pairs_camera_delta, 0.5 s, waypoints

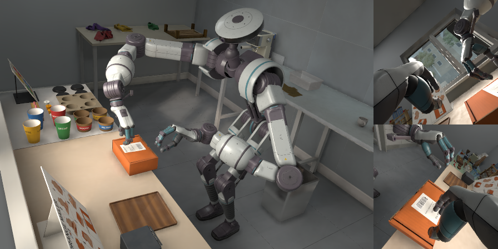R -317 64 1713, -19 80 57, 56 57 -60, 48, tips 21 24 153, 30 92 155, 6 92 154. L -119 100 1582, -74 63 -21, 40 68 62, 26, tips 22 -35 153, 29 -81 154, 6 -81 154. Base. Camera 1784, 11 -87 -48

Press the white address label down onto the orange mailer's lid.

R: position x=+3 y=+20 z=+18 rotation rx=+0.3 ry=-0.3 rz=-0.4 grip=+1 thumb thumb_x=+0 thumb_y=+0 thumb_z=+0 index index_x=+0 index_y=+0 index_z=-1 middle middle_x=+0 middle_y=+0 middle_z=+0 | L: position x=-1 y=+1 z=+1 rotation rx=+0.1 ry=+0.0 rz=+0.0 thumb thumb_x=+0 thumb_y=+0 thumb_z=+0 index index_x=+0 index_y=+0 index_z=+0 middle middle_x=+0 middle_y=+0 middle_z=+0 | base forward=+0 left=+0 turn_left=+0.0
